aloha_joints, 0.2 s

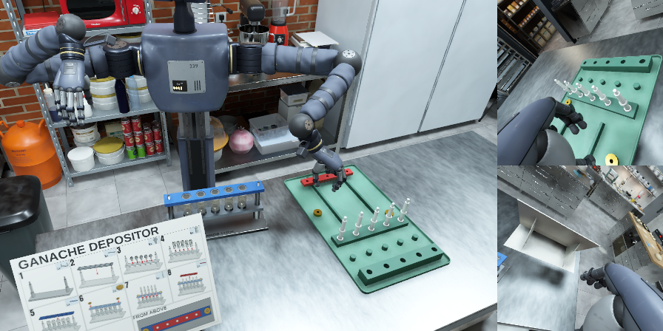R joints 87 73 -44 137 -92 103 -120, 379 -271 402, 0 0 -100, 100 0 0, 96, tips 15 -12 123, 21 106 124, 4 106 125, -13 107 122, -28 104 102. L joints 104 73 -122 118 52 -90 121, 450 438 154, 0 0 -100, -33 -94 0, 38, tips 15 -21 124, 24 -74 126, 6 -74 125, -10 -40 66, -21 -40 59. Torso joints 830. Base. Camera 1329 91 914, -79 9 -60, 9 100 2
[1.820, 1.283, -2.129, 2.067, 0.906, -1.574, 2.106, 0.40, 0.015, -0.021, 0.124, 0.024, -0.074, 0.126, 0.006, -0.074, 0.125, -0.010, -0.040, 0.066, -0.021, -0.040, 0.059, 1.520, 1.271, -0.763, 2.396, -1.603, 1.801, -2.100, 1.00, 0.015, -0.012, 0.123, 0.021, 0.106, 0.124, 0.004, 0.106, 0.125, -0.013, 0.107, 0.122, -0.028, 0.104, 0.102, 0.830, 0.000, 0.000, 0.000]

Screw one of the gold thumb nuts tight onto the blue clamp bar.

[1.786, 1.340, -2.151, 2.110, 0.802, -1.473, 2.014, 0.40, 0.015, -0.020, 0.124, 0.024, -0.073, 0.125, 0.006, -0.074, 0.125, -0.010, -0.040, 0.066, -0.021, -0.040, 0.059, 1.520, 1.270, -0.763, 2.395, -1.604, 1.801, -2.100, 1.00, 0.015, -0.012, 0.123, 0.021, 0.106, 0.124, 0.004, 0.106, 0.125, -0.013, 0.107, 0.122, -0.028, 0.104, 0.102, 0.830, 0.000, 0.000, 0.000]
